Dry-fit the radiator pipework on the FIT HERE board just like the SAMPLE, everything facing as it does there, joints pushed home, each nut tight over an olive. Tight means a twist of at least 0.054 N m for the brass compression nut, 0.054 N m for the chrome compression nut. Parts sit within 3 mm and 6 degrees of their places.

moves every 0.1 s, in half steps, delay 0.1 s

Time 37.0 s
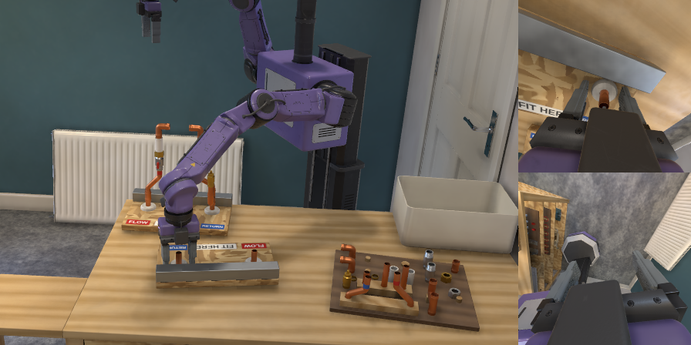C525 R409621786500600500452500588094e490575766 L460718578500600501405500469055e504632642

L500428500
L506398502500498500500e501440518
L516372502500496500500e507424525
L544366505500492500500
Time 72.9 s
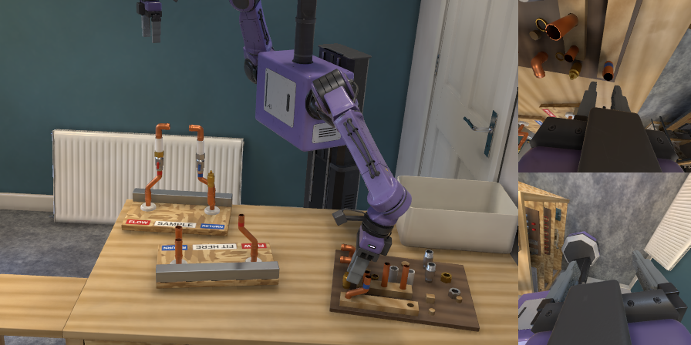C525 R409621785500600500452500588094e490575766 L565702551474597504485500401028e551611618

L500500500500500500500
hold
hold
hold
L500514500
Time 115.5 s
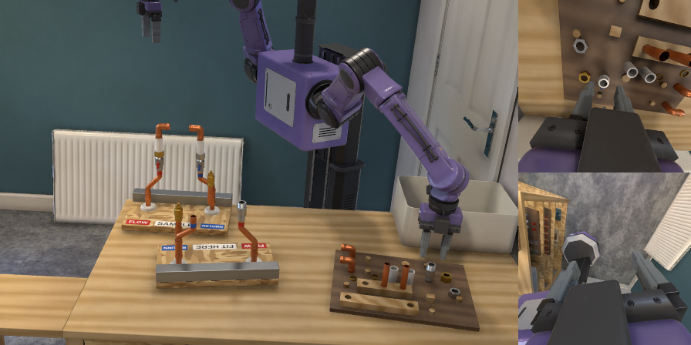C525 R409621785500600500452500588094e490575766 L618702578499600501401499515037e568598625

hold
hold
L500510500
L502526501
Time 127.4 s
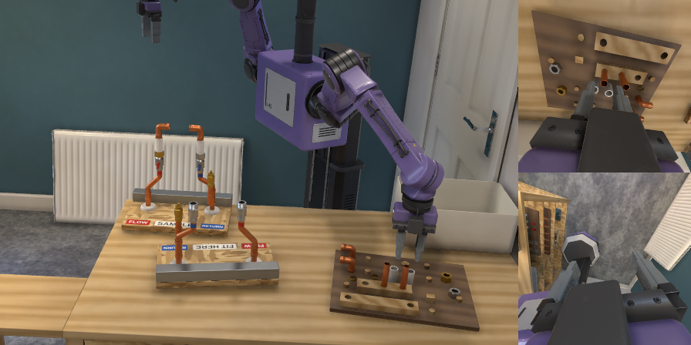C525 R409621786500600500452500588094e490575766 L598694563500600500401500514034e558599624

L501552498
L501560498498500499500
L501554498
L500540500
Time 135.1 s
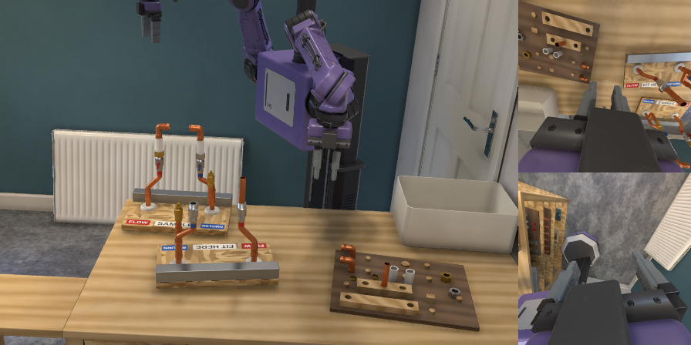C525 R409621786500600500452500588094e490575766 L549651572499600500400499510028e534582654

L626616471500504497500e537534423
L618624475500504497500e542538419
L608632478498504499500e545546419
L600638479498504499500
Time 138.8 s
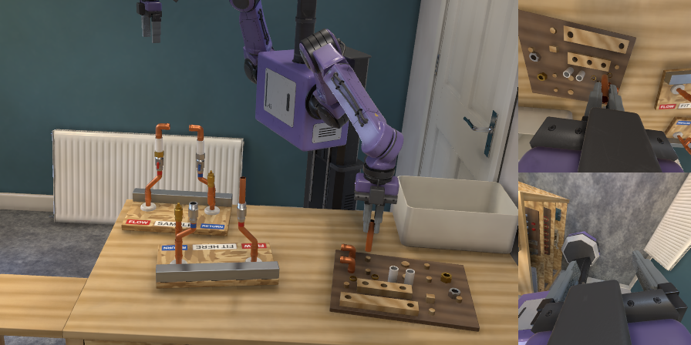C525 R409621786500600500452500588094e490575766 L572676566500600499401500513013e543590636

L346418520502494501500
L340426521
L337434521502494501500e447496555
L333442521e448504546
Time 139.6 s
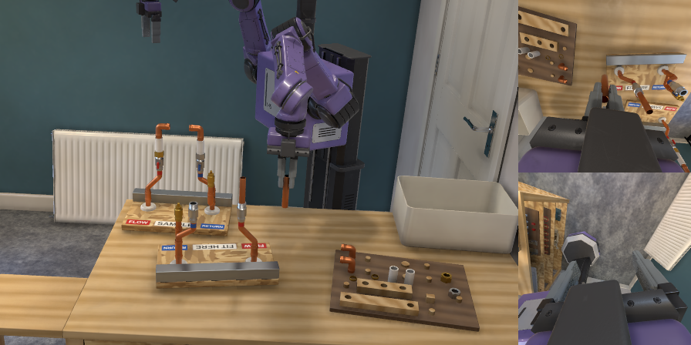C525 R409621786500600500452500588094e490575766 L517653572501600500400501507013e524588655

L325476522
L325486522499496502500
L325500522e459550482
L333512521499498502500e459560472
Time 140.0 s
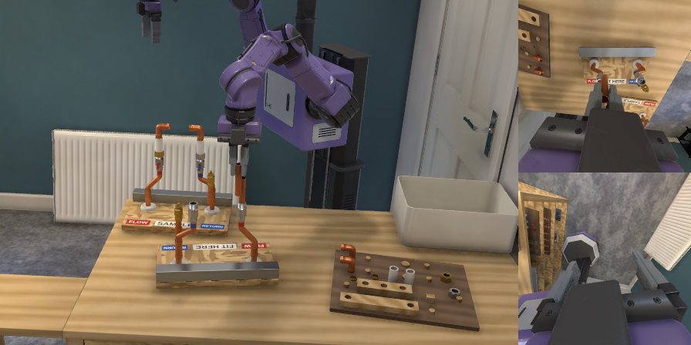C525 R409621786500600500452500588094e490575766 L492650575501600500400501505013e520591655

L364522519500498503500e463558473
L400528513
L444522508
hold
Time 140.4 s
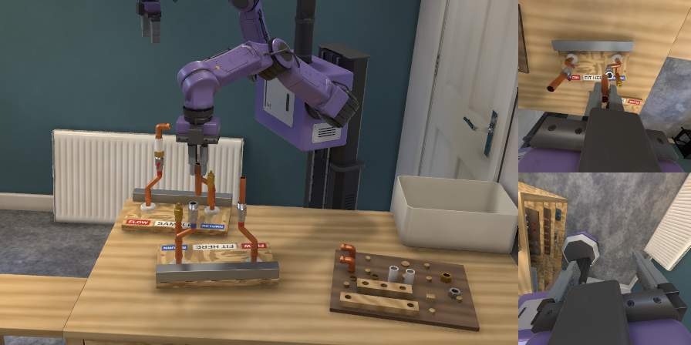C525 R409621786500600500452500588094e490575766 L470654578500600500400500504013e513602650

hold
hold
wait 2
L500508503501500498500
L501514508
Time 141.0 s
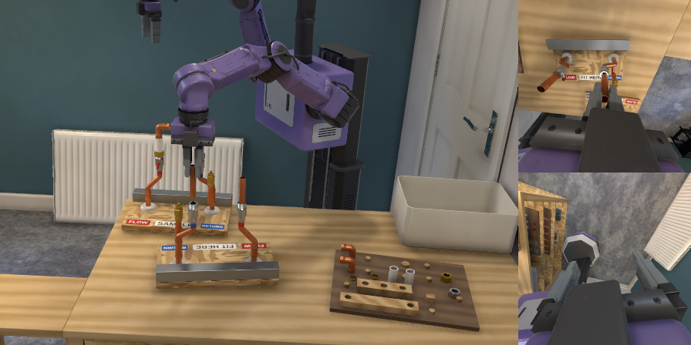C525 R409621786500600500452500588094e490575766 L469654578500600500400500504013e513602650

L501520508
L501524506
L500524503
L500528500
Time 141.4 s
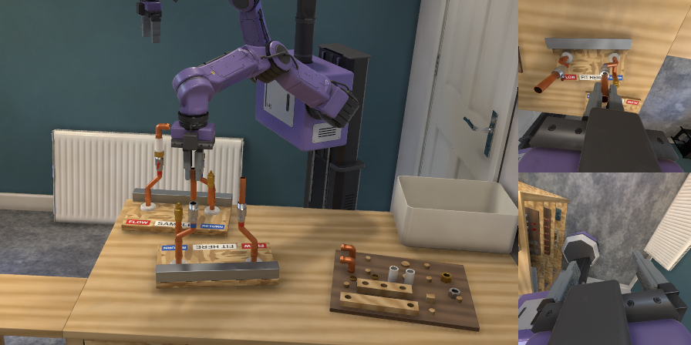C525 R409621786500600500452500588094e490575766 L469657579500600500400500504013e512602651

L500530500
L500530500
L500522500
L500512500
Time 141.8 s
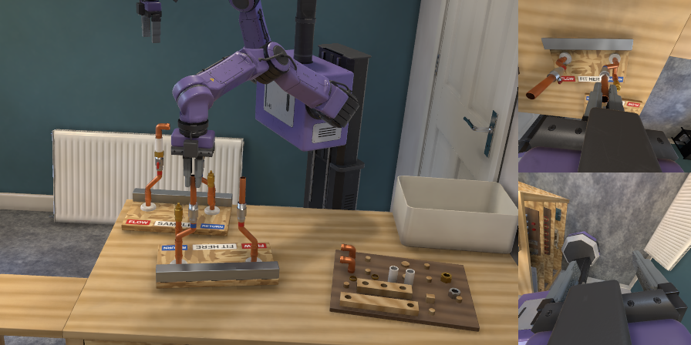C525 R409621786500600500452500588094e490575766 L469663579500600500400500504013e511604652

hold
hold
hold
L501502498500500500519
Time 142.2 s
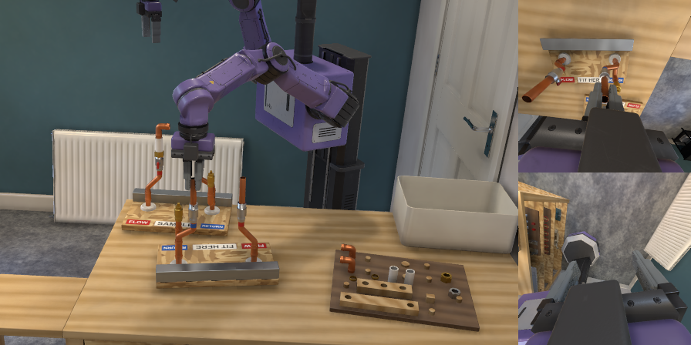C525 R409621786500600500452500588094e490575766 L469663579500600500400500504013e510604652

hold
hold
hold
L500496500
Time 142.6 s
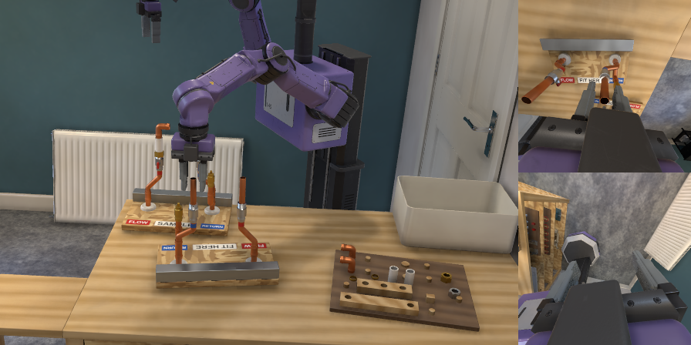C525 R409621786500600500452500588094e490575766 L469664579500600500400500504032e510604652

L499488502
L500472500
L502442501
L510416500
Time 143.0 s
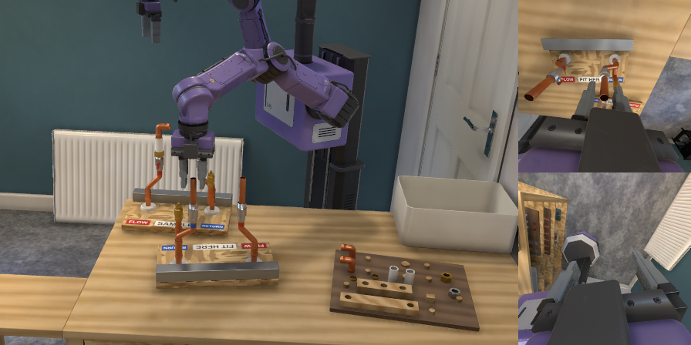C525 R409621786500600500452500588094e490575766 L469661579500600500400500504032e511603652

L540406500
L580414497500498500500e533448519
L622448496e534440538
L650482496e531442545
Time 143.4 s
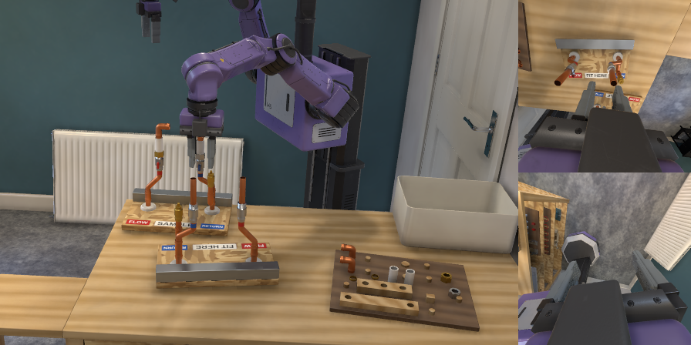C525 R409621786500600500452500588094e490575766 L476647578500600500400500503032e515597652

L662518496501498498500e529452541
L664542494e525464531
L661560495501496498500e519474519
L656572494e517484507
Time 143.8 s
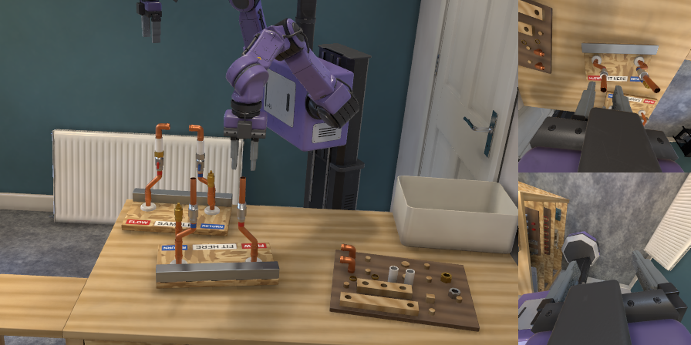C525 R409621786500600500452500588094e490575766 L502649578500600500400500502032e520589659

L654582494500496500500e515490494
L648590495
L642596496498496499500
L638604495
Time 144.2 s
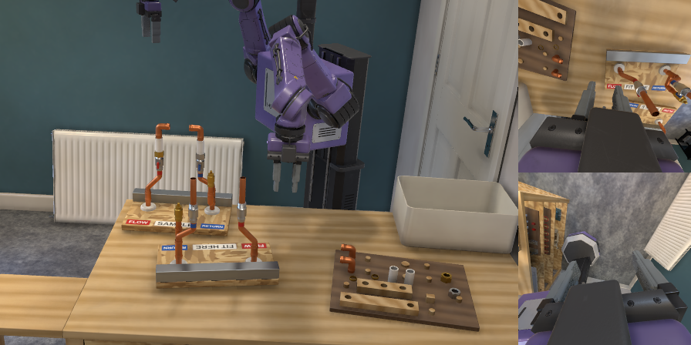C525 R409621786500600500452500588094e490575766 L529664577499600500400499500032e524586657

L632612496500496497500e518518446
L625618496e519526434
L620624496e523534425
L615628496498498499500e531538418
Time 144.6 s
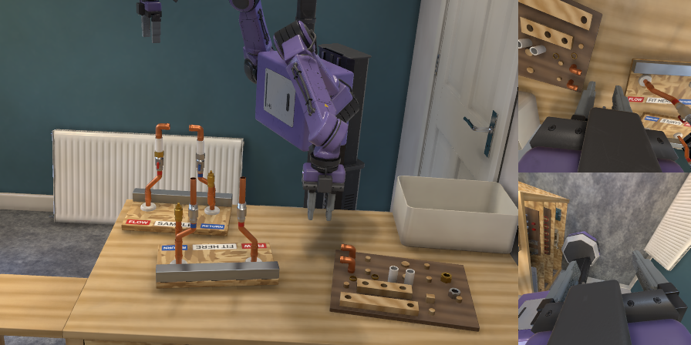C525 R409621786500600500452500588094e490575766 L550683576499600501400499499032e528590647

L608632495
L598630495498498499500
L578612498
L556584499
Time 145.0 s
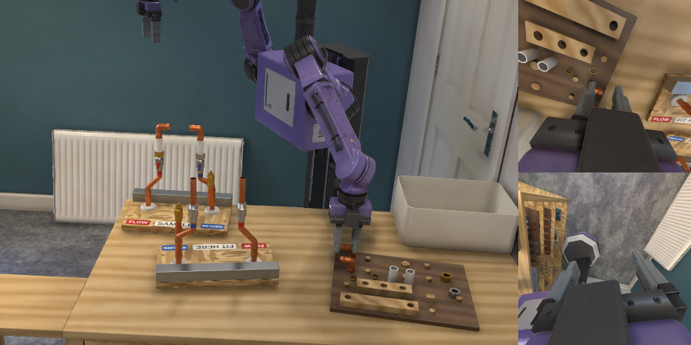C525 R409621786500600500452500588094e490575766 L566704576499600501400499498032e535597633

L531550498
hold
L504506501
hold
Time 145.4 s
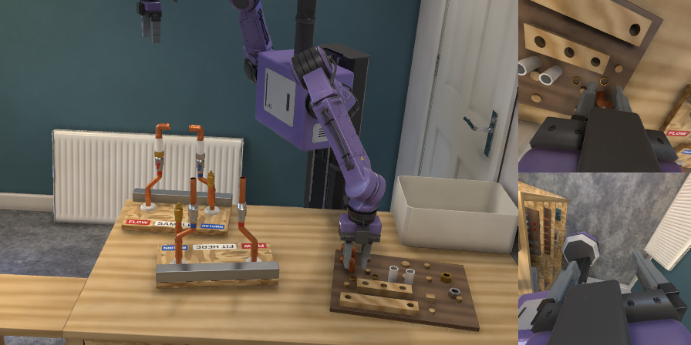C525 R409621786500600500452500588094e490575766 L570710575500600500400500498032e538600630

hold
hold
L500512500
L502526501
L500542503
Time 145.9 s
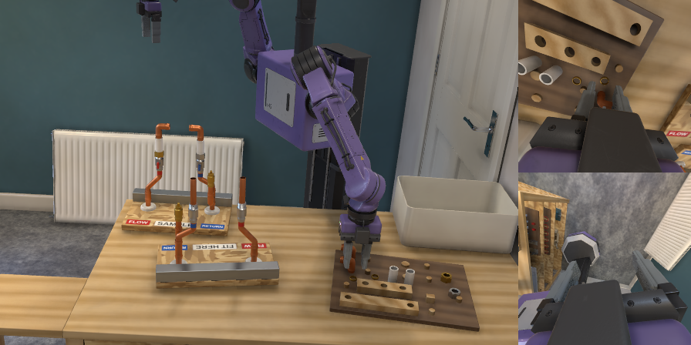C525 R409621786500600500452500588094e490575766 L570710576500600500400500498032e538600630

L500550500e500530480
L500546500500498500500e499528482
L500534500
L499520502
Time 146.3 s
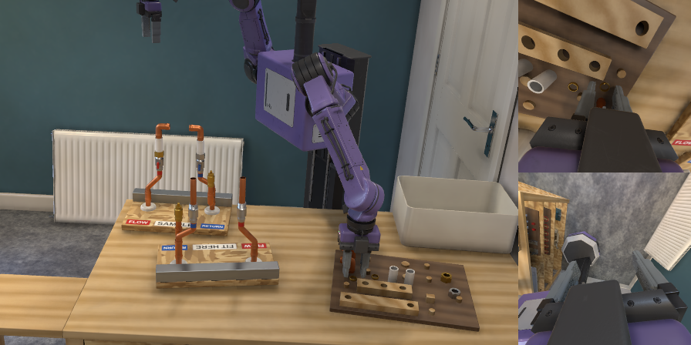C525 R409621785500600500452500588094e490575766 L570718576500600500400500497032e538605626

hold
L500502500
hold
hold
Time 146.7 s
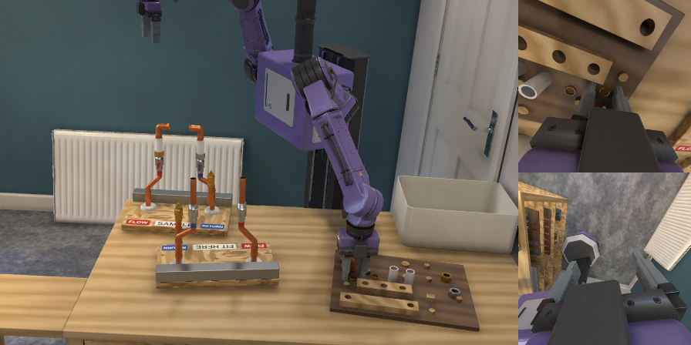C525 R409621786500600500452500588094e490575766 L570720576500600500400500497032e538605625

L500500500500500500468
hold
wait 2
L500492500
L500482500
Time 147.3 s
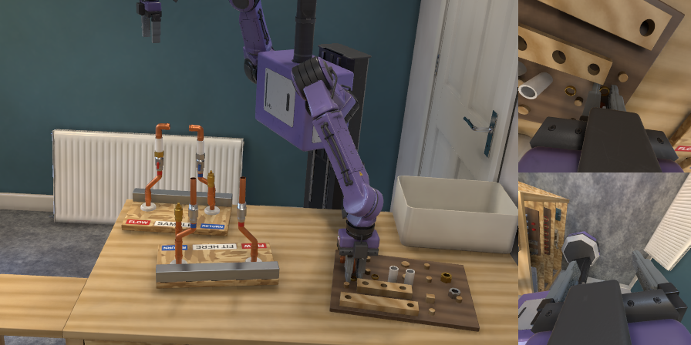C525 R409621786500600500452500588094e490575766 L570720576500600500400500497018e538605625

L499458502
L497432500
L486404502
L470384503500502500500
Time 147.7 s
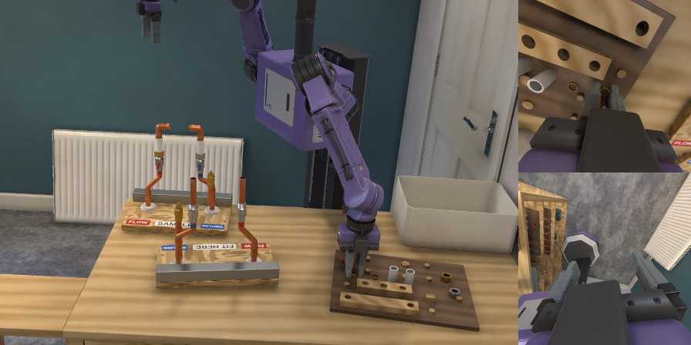C525 R409621785500600500452500588094e490575766 L570715576500600500400500497018e538602628

L446372505e461446576
L428366506501504498500e455450584
L411368509e456456587
L401372509503504500500e463460584
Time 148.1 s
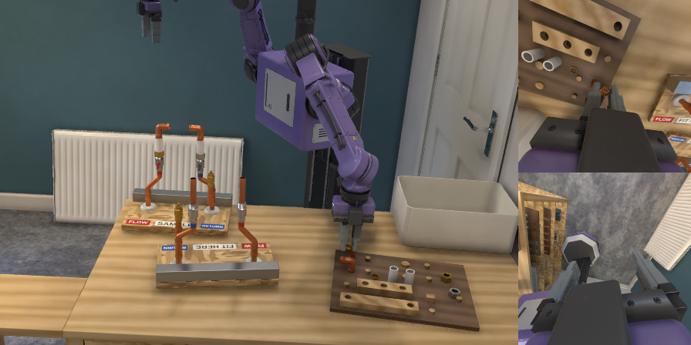C525 R409621786500600500452500588094e490576766 L563695576500600499400500498018e533593639

L393378510502504501500e468468581
L387384511502504501500
L380390511502504501500
L372396512500504500500
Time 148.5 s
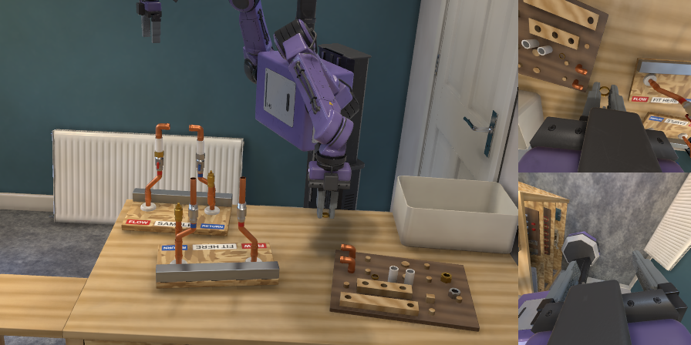C525 R409621786500600500452500588094e490575766 L547675578500600500400500500018e527587653

L366404513500504500500
L359414513502504501500e480498537
L354428512502504501500e477506525
L349444513502504501500e473514513
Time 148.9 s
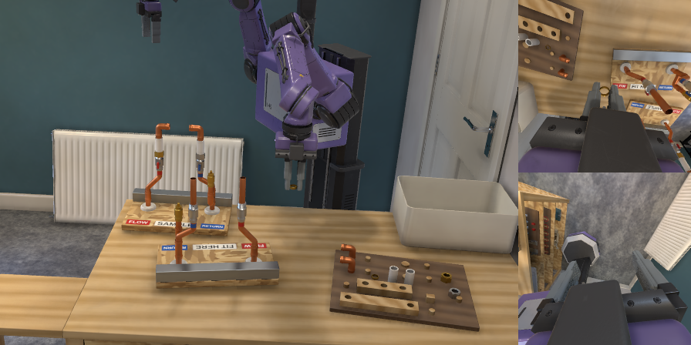C525 R409621786500600500452500588094e490575766 L523657580501600499400501502018e522586663

L362468512
L387488511
L425500507
L460504503
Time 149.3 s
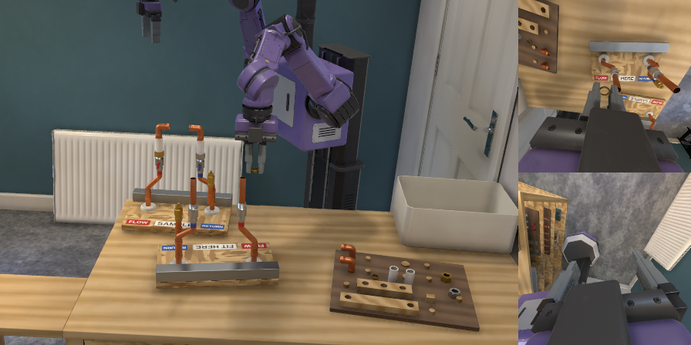C525 R409621786500600500452500588094e490575766 L503651581501600500400501504018e519588663

hold
hold
hold
hold
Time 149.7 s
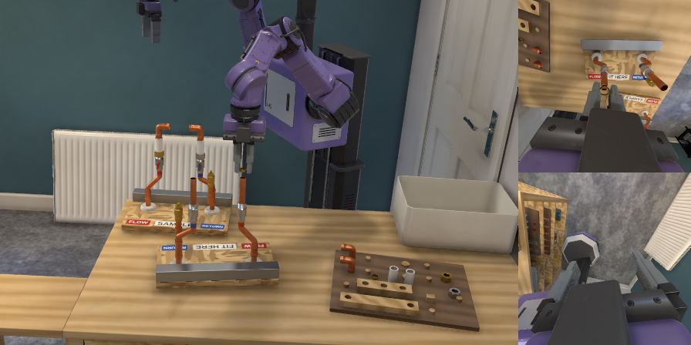C525 R409621786500600500452500588094e490575766 L498652582500600500400500504018e518589663

L500506507
L500514513
L500520513
L501522508
L500524503
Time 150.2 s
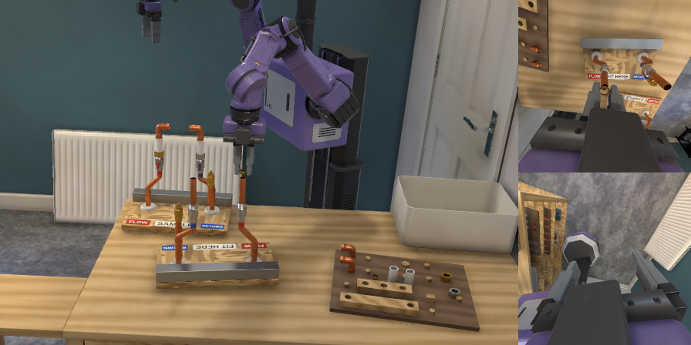C525 R409621786500600500452500588094e490575766 L498654583500600500400500504018e518589664

L500528500
L500532500
L500534500
L500542500e485516496
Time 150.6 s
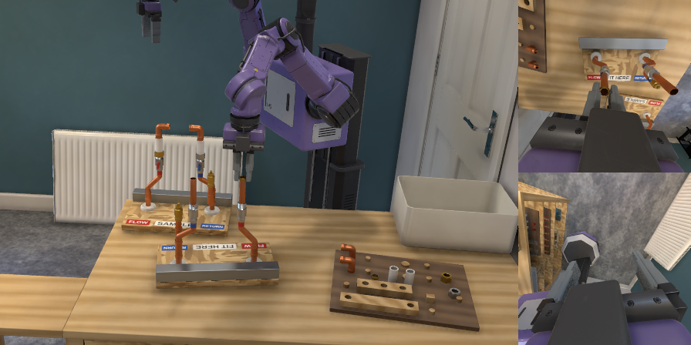C525 R409621786500600500452500588094e490575766 L498659583500600500400500504018e517590664

L500550500e484520495
L501556498e482520494
L501556498e485518494
L501552498e486516492
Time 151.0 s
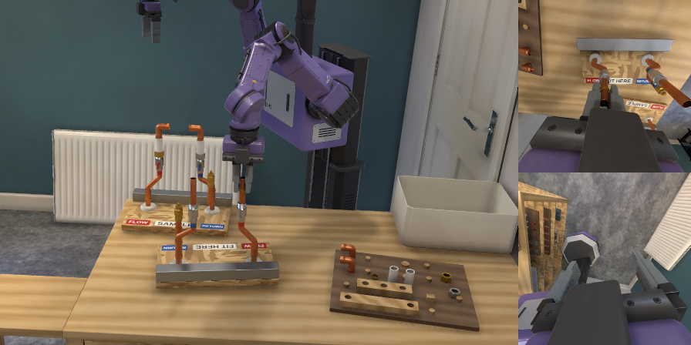C525 R409621786500600500452500588094e490576766 L498667583500600500400500504018e515592664

L500544500e489514494
L500528500e494510495
Le497506498
hold
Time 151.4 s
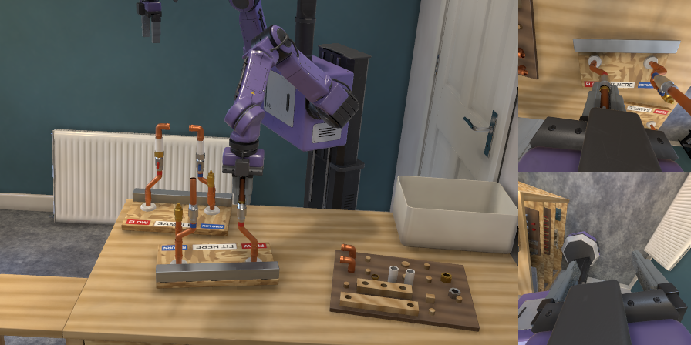C525 R409621786500600500452500588094e490575766 L498673583500600500400500504018e513595662

hold
L500502500500500500514
hold
hold
